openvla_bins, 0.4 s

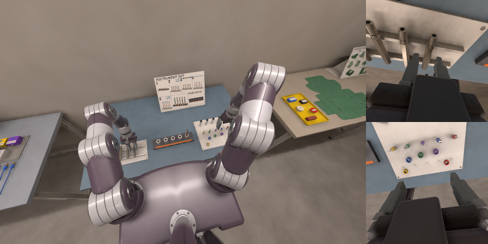R 281 23 815, 0 55 84, 97 -20 13, 94. L -358 191 879, 10 83 55, 97 -20 13, 34. Base. Camera 886, 0 -54 -84

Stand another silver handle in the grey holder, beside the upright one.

128 128 128 128 128 128 255 128 135 139 127 128 128 93 128 128 128
